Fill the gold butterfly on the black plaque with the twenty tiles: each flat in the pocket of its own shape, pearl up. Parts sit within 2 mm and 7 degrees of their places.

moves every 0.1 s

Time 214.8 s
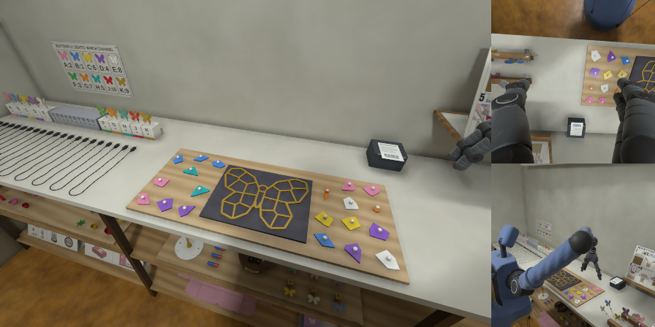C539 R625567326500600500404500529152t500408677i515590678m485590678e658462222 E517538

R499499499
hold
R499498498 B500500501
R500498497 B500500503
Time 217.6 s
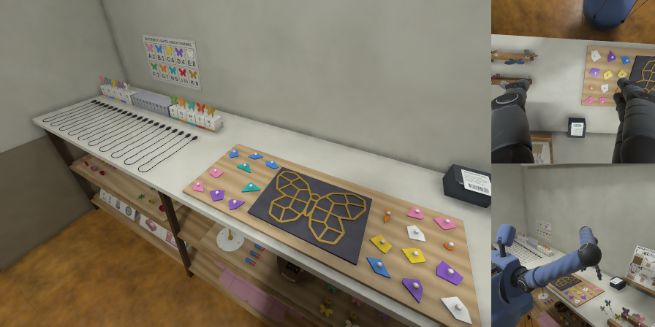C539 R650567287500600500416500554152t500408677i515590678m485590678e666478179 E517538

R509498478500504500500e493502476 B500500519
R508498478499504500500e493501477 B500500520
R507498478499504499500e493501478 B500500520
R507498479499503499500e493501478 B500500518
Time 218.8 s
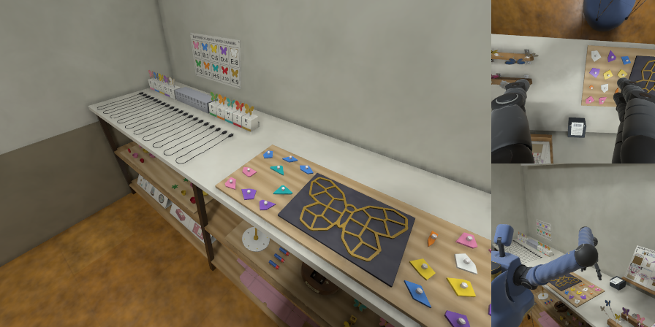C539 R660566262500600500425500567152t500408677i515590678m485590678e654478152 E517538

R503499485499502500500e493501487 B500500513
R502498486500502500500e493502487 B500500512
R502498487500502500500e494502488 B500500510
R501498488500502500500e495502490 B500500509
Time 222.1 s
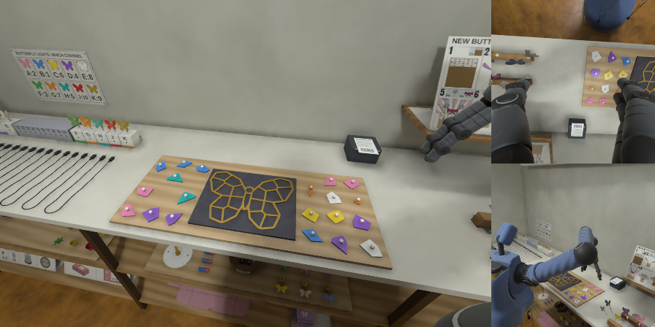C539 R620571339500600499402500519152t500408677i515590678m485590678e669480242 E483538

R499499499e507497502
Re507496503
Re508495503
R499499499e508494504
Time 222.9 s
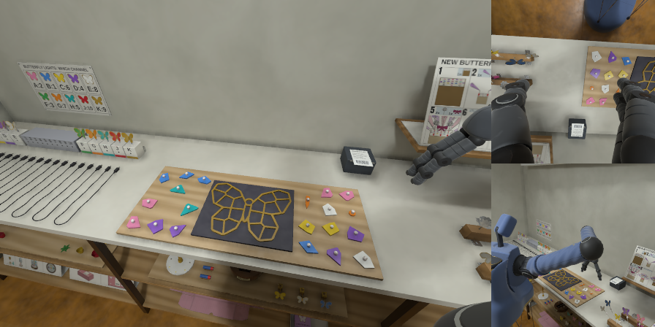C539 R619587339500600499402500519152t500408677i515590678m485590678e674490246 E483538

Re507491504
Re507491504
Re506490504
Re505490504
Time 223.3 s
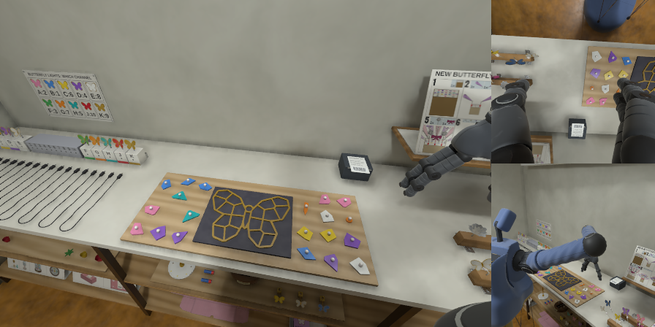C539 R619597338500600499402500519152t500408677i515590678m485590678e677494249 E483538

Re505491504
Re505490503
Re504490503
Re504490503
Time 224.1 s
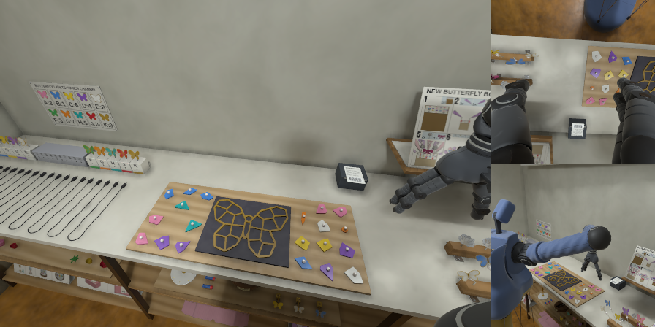C539 R619612338500600499402500519152t500408677i515590678m485590678e680501253 E483538

hold
R499497499e501496500
Re500496500
hold
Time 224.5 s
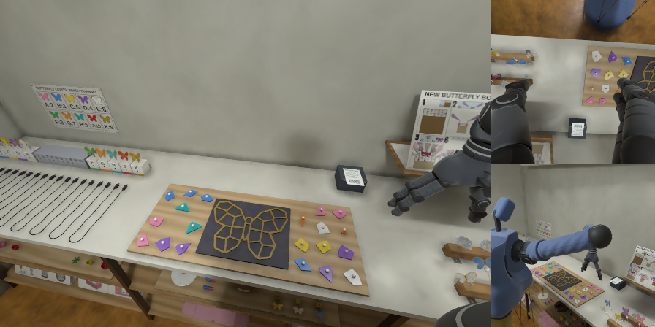C539 R619614338500600499402500519152t500408677i515590678m485590678e680501254 E483538

hold
hold
hold
R497499498500501500500t500502500i500498500m500498500e498495499
R495500498500503500500t500511500i500489500m500489500e495489500
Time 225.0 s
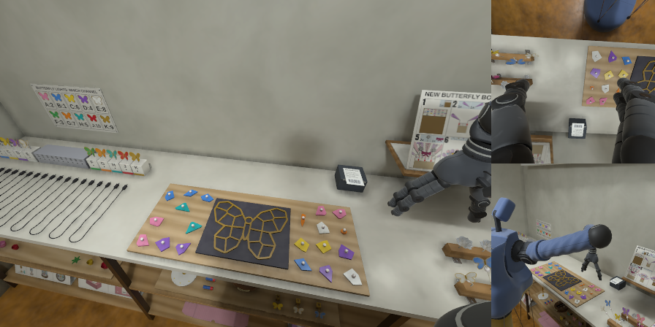C539 R619614338500600499402500520152t500409677i515590678m485590678e680500254 E483538

R490503498500507500500t500512500i500488500m500488500e493484504
R485506497501510500500t500510499i500489499m500489499e491482507
R483512496501511500500t500508499i500490499m500490499e491485511
R482519496500512500500t500506500i500489500m500489500e499499515
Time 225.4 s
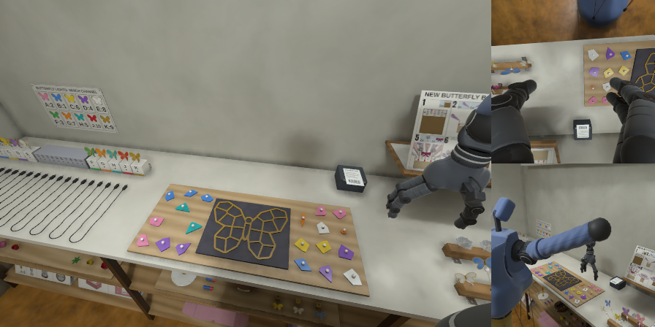C539 R614618338500600499406501533129t500423677i515574678m485574678e676494259 E483538

R482526497500513501500t500506500i500488500m500488500
R482533497501513501500t500507500i500488500m500488500
R483539496501512500500t500507500i500488500m500488500
R482542496501512500500t500508500i500488500m500488500
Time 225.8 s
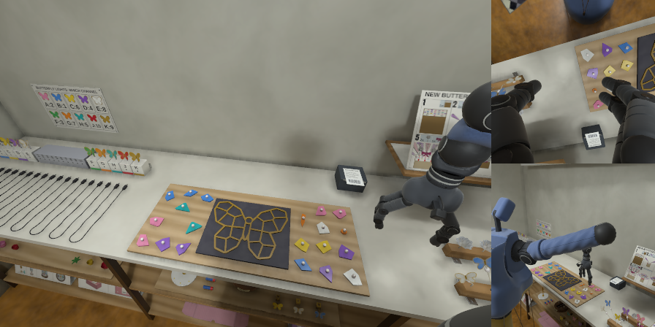C539 R606633337500600499414500551106t500431677i515560678m485560678e679504270 E483538

R481545496501512500500t500508500i500488500m500488500
R481548496501513500500t500509500i500488500m500488500
R482546496501513500500t500509500i500488500m500488500
R482544495500512500500t500510500i500488500m500488500
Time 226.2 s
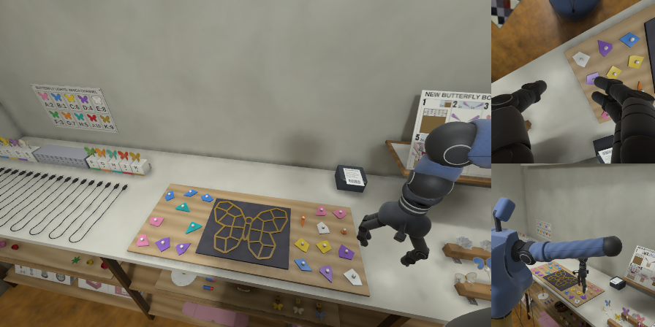C539 R599654335499600500426500567081t500442677i515545678m485545678e683526284 E483538

R482539495500512499500t500510500i500488500m500488500
R482535496501512499500t500511500i500488500m500488500
R485528497501510499500t500512500i500488500m500488500
R488521497501507500500t500512500i500488500m500488500
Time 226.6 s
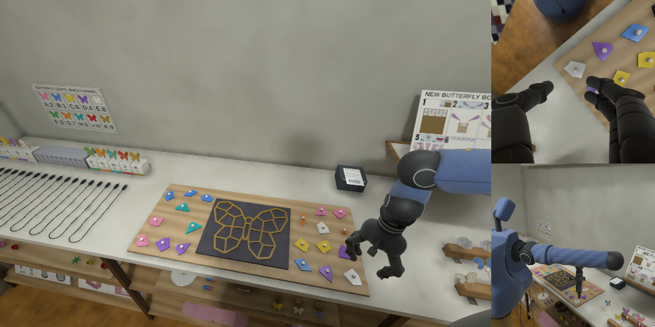C539 R592670334500600500439500579054t500455677i515531678m485531678e684550292 E483538

R492515498500504500500t500512500i500488500m500488500
R496509498500502499500t500512500i500490500m500490500
R498504499t500512500i500495500m500495500
Rt500513500i500496500m500496500
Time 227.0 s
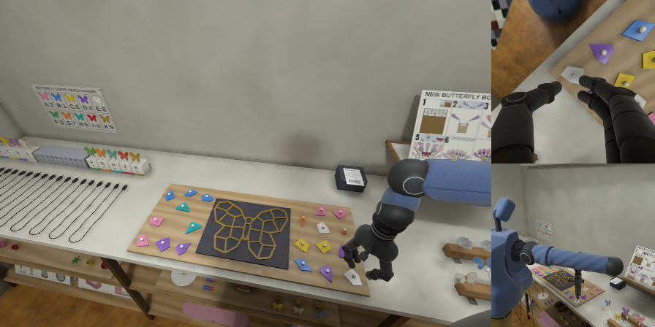C539 R590676334500600500442500581026t500470677i515519678m485519678e683558294 E483538

R499499499i500499500m500499500
Rt500506498i500493498m500493498
Rt500503500i500499500m500499500
Rt500506498i500496499m500496499
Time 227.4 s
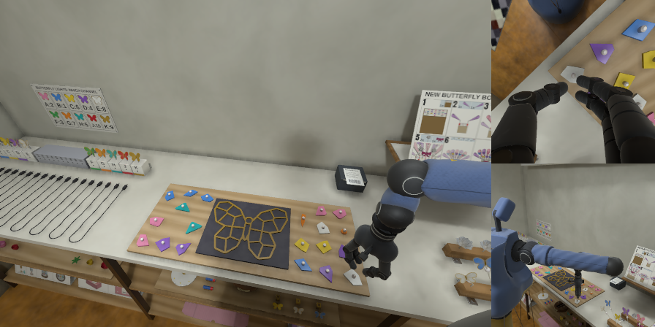C539 R590676334500600500442500581013t500480676i515514677m485514677e683559294 E483538

Rt500513496i500492497m500492497
Rt500501500i500501500m500501500
Rt500497502i500504501m500504501
hold
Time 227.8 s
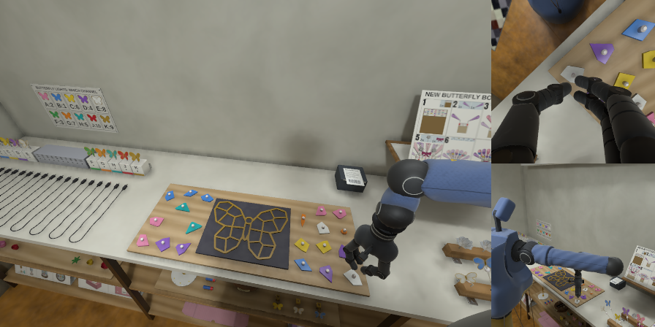C539 R590676334500600500442500581007t500484675i515513677m485513677e683559294 E483538

hold
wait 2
R498498498
R498497498
hold
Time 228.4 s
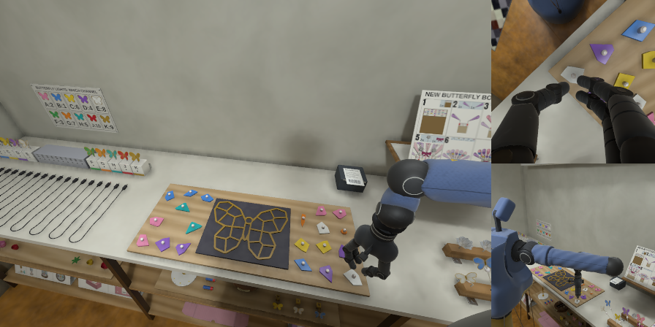C539 R590675333500600500442500581011t500482676i515516678m485516678e683559294 E483538

hold
hold
R498500499
R498502499
R499503498
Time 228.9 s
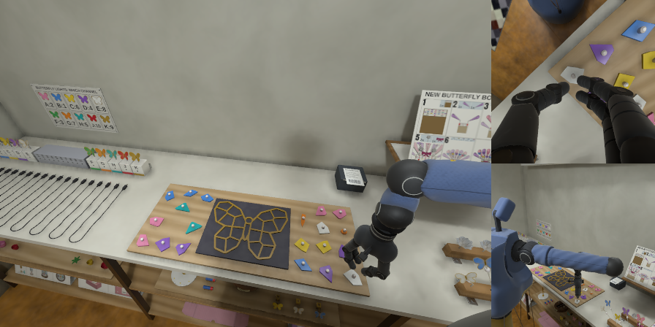C539 R590676334500600500442500581011t500482676i515516678m485516678e683559294 E483538

R499504498
R499504499
R498504499
R498504499
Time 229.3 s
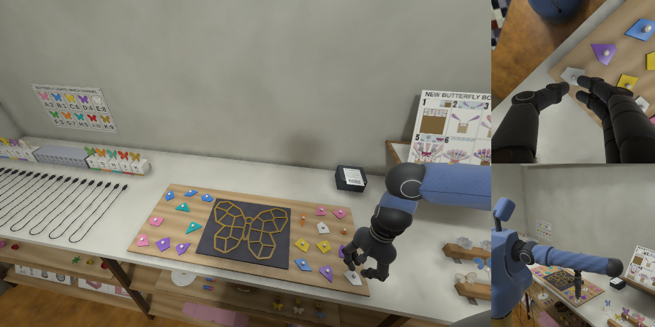C539 R590678333500600500442501581011t500482676i515516678m485516678e683561295 E483538

R499504499
R499504499
R499504498
R499504498
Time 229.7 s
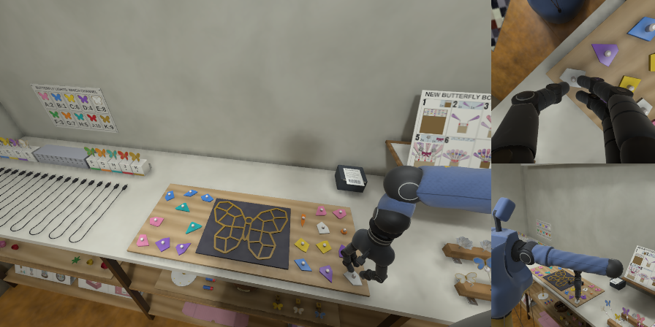C539 R590681333500600500442500581011t500482676i515516678m485516678e683562295 E483538

R499504499
R499504499
R499504499
R499504499
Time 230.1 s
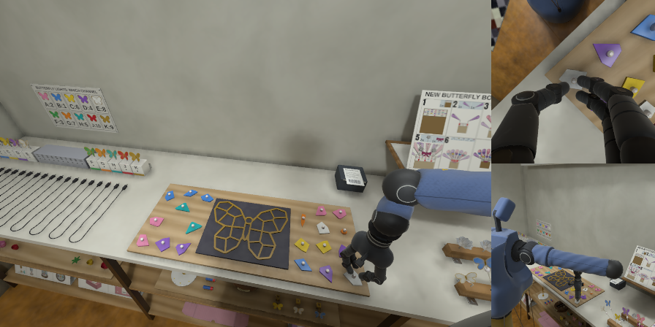C539 R590683333500600500442500581011t500482676i515516678m485516678e683564295 E483538

R498504499
R498503499
R499503499
R499503499
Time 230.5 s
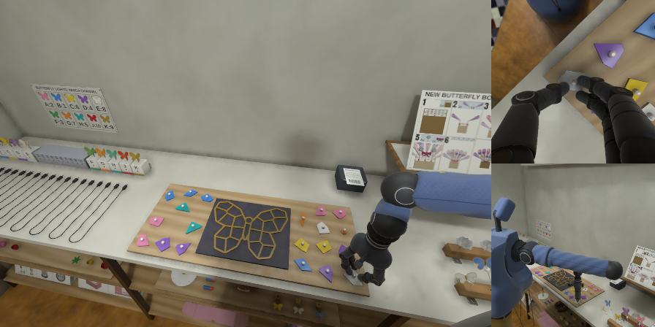C539 R590686333500600500442501581011t500482676i515516678m485516678e683565295 E483538

R499502499
R499501499
R499500499
R499500499
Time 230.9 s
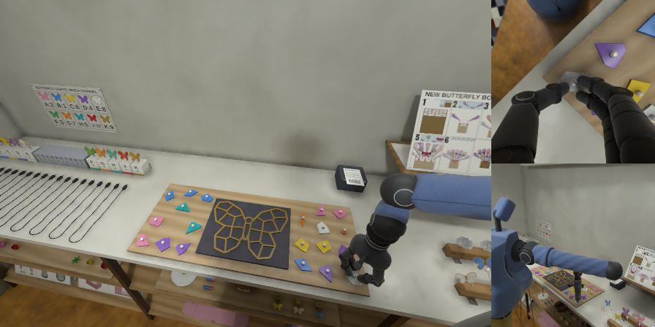C539 R590687333500600500442500581011t500482676i515516678m485516678e683566295 E483538

R499500499
R499500499
R499500499
R498500499
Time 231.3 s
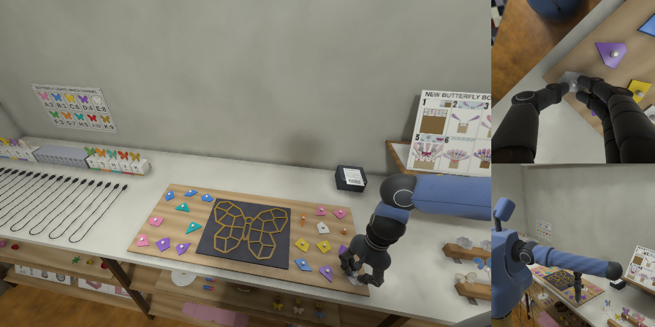C539 R590687333500600500442500581011t500482676i515516678m485516678e683566295 E483538

R498500498
R499498499
hold
R499499499
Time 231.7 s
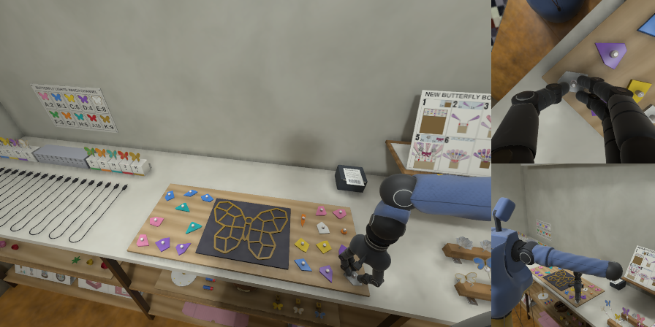C539 R590687333500600500442500581011t500482676i515516678m485516678e683567295 E483538

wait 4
R499500499t500499500
hold
hold
Rt500503501i500497501m500497501
Rt500504501i500496501m500496501
Rt500504500i500496500m500495500
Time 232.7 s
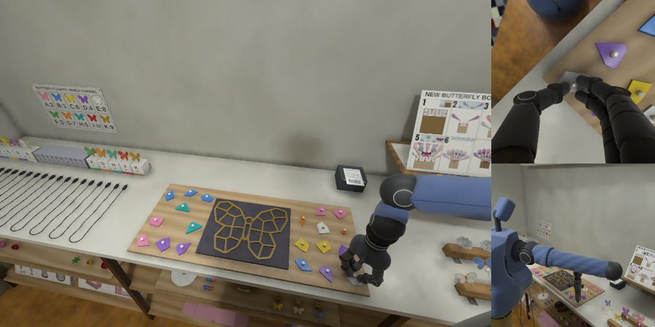C539 R590687333500600500442501581007t500485677i515514678m485513679e683567295 E483538

Rt500506500i500494500m500494500
Rt500506500i500499500m500494500
Rt500502499i500498499m500499499
Rt500502498i500497498m500500499
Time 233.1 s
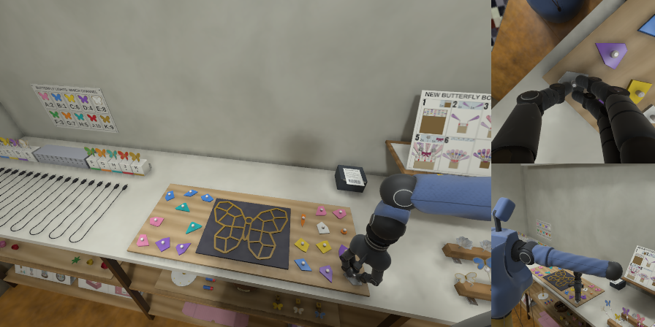C539 R590687333500600500442501581002t500487677i515513679m485508678e683566295 E483538

hold
Rt500504499i500495499m500499500
R498499499i500496499
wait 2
R499499499
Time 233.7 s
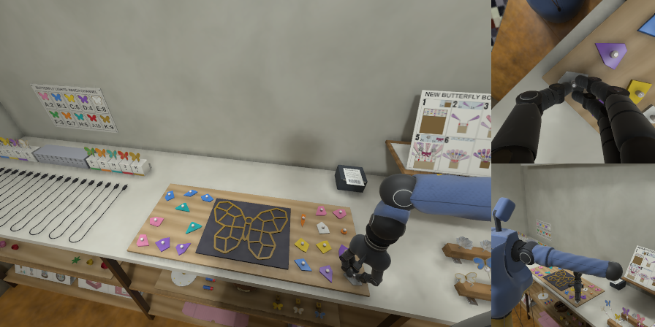C539 R590687333500600500442501581001t500487677i515512678m485508678e683567295 E483538

R499496499
R498491499
R497482500500499500500
R495477501500497500500
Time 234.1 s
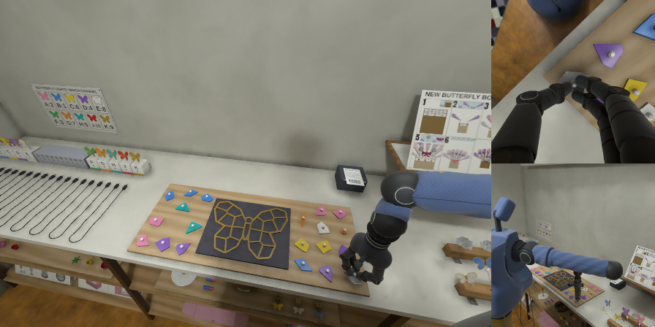C539 R589684333500600500441500581000t500487677i515513678m485508678e683565295 E483538

R493483502500495500500
R492493503500494500500
R491497505500493500500
R491497505500493500500
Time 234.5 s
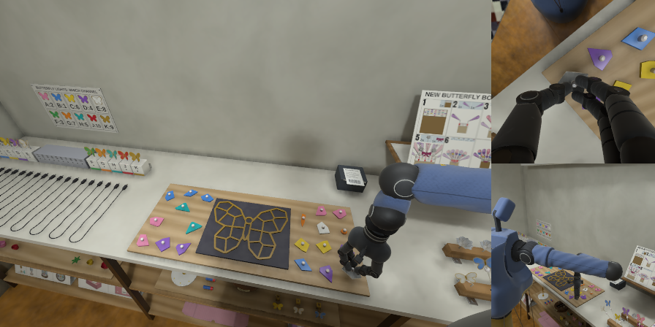C539 R586679335500600500434500575000t500487677i515513678m485508678e682569296 E483538

R491497504500494500500
R491497503500494500500
R491497503500493499500e496510507
R491497504500493499500e497505508
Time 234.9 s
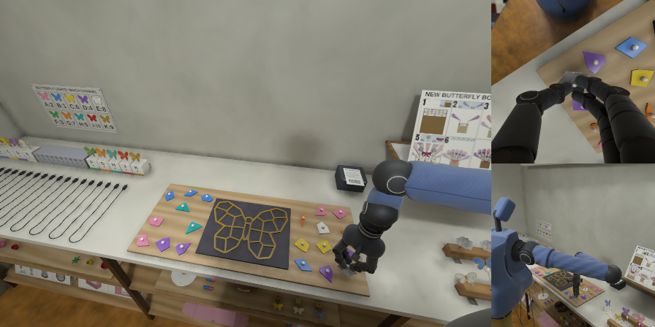C539 R583679337500600500427500568000t500487677i515513678m485508678e680576299 E483538

R491498504500494500500e496500508
R491499503500494500500e497497508
R492498503500494500500e497495508
R492498503500494500500e498495507
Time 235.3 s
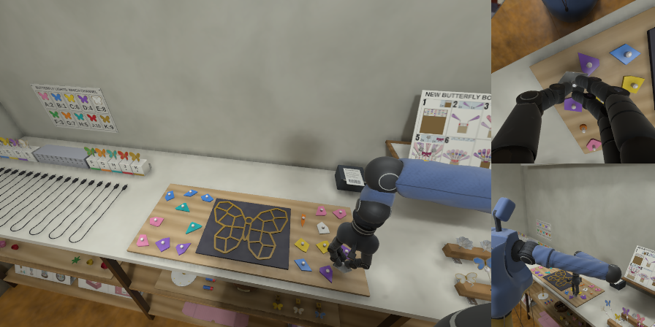C539 R580678340500600500421500561000t500487677i515513678m485508678e678577304 E483538

R493498503500494500500e498495506
R493498503500495500500e496496507
R492499503500495500500e497496507
R492499503501494500500e496496507
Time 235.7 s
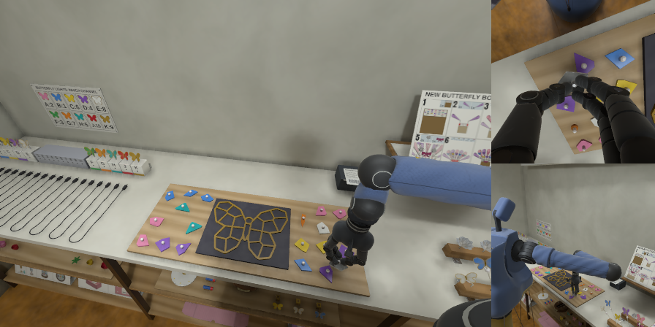C539 R577678341500600500416500554000t500487677i515513678m485508678e676576308 E483538

R492499503501494500500e497497506
R492498503500494500500e498496506
R492498504500494500500e498496506
R492498504500495500500e497498506
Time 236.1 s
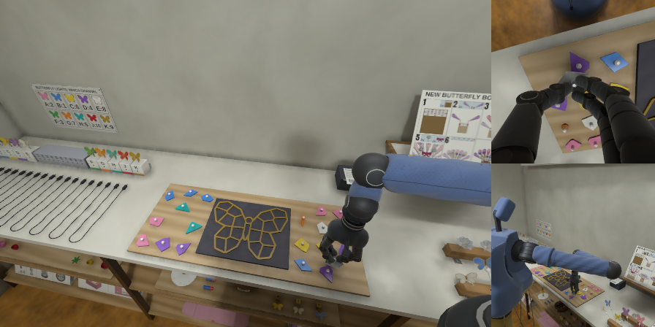C539 R574678343500600500411500546000t500487677i515513678m485508678e674576313 E483538

R490499504500493500500e496499508
R486499507500488500500e492498514
R482498510500485500500e488499519
R480498511500484500500e486499521
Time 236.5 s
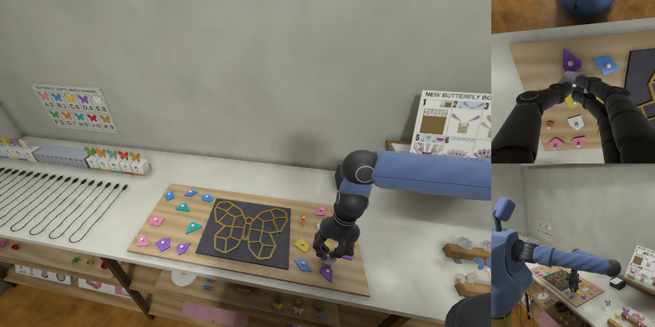C539 R568678347500600500405500530000t500487677i515513678m485508678e669576320 E483538

R480498511500484500500e487498520
R473498515500478500500e480498528
R463499521500470500500e471499538
R457499526501465500500e465501541
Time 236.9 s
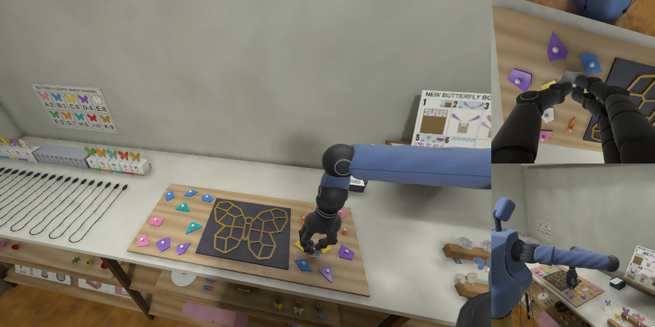C539 R556678355500600500400500496000t500487677i515513678m485508678e659576334 E483538

R455498527501463500500e463500540
R457498525500464500500e463500536
R457498525500464500500e462499534
R457498526501464500500e461499532
